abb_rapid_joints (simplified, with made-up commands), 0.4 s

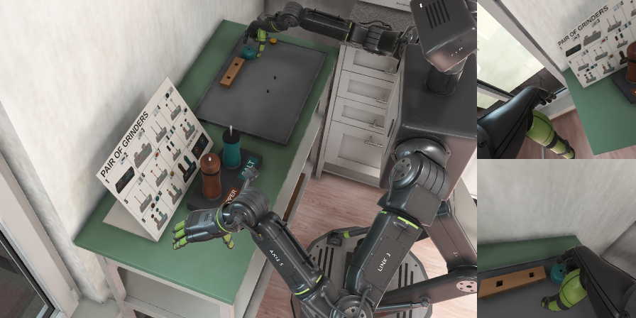R joints 21 51 -9 79 38 -58 55, 559 -511 866, 27 26 -92, 68 -73 -1, 51, tips 15 2 124, 15 92 125, 6 44 74, -10 40 66, -22 39 60. L joints 32 59 -9 113 56 -90 25, 475 368 1025, 0 0 -100, -100 0 0, 96, tips 15 12 123, 21 -106 124, 4 -106 125, -13 -107 122, -28 -104 102. Torso joints 436. Base. Camera 260 935 2085, 15 -60 -78, -97 -23 0
T_ROB_R: MoveAbsJ [21.5,51.0,-8.7,79.2,37.6,-57.8,54.8], v10, fine, tool0;
T_ROB_R: g_MoveTo 51.0;
T_ROB_R: Set_thumb [15.2,1.7,124.5];
T_ROB_R: Set_index [15.0,91.8,125.3];
T_ROB_R: Set_middle [6.3,43.6,74.2];
T_ROB_R: Set_ring [-9.8,40.0,66.2];
T_ROB_R: Set_little [-21.5,38.7,59.9];
T_ROB_L: MoveAbsJ [32.0,58.9,-8.9,113.4,56.1,-90.3,24.5], v10, fine, tool0;
T_ROB_L: g_MoveTo 96.0;
T_ROB_L: Set_thumb [15.0,12.0,123.1];
T_ROB_L: Set_index [21.1,-105.6,124.2];
T_ROB_L: Set_middle [4.0,-106.2,125.3];
T_ROB_L: Set_ring [-12.6,-106.9,121.5];
T_ROB_L: Set_little [-28.1,-104.4,102.2];
Set_torso [436.5];
Set_base [0.0,0.0,0.0];

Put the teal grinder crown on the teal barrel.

T_ROB_R: MoveAbsJ [27.8,48.5,-10.5,65.1,37.9,-51.9,48.1], v150, fine, tool0;
T_ROB_R: g_MoveTo 51.5;
T_ROB_R: Set_thumb [15.3,1.8,124.5];
T_ROB_R: Set_index [15.0,91.9,125.3];
T_ROB_R: Set_middle [6.3,43.7,73.7];
T_ROB_R: Set_ring [-9.8,40.0,65.5];
T_ROB_R: Set_little [-21.4,38.6,60.0];
T_ROB_L: MoveAbsJ [31.9,59.0,-8.8,113.5,56.2,-90.3,24.6], v10, fine, tool0;
Set_base [0.0,-0.1,0.0];
